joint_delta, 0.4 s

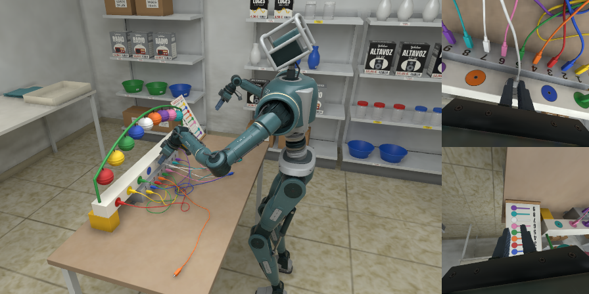R joints 20 51 -4 111 60 -84 0, 500 -343 203, 52 21 -82, -38 93 0, 22. L joints 48 42 -53 93 37 -70 43, 597 246 117, 57 0 -82, -1 100 -1, 11. Torso joints 462. Base. Camera -105 1431 890, 28 -84 -46, -95 -31 -1

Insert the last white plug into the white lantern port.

L500497499496498503500511 B500500500
